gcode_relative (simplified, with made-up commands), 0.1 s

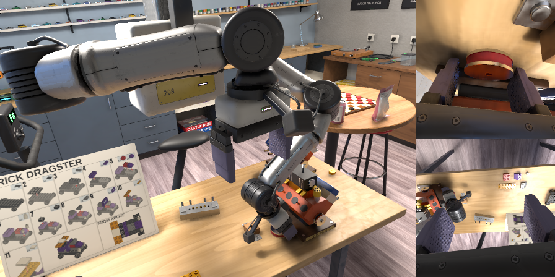R 603 -148 432, 0 0 -100, 0 -100 0, 94. L 424 107 22, 6 50 -86, -99 12 0, 66. Base. Camera 889 -380 645, -79 43 -43, 51 85 -8

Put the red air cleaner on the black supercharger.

T2 G91 G1 X0.3 Y0.2 Z-0.2 A0.0 B0.0 C0.0 S28.0
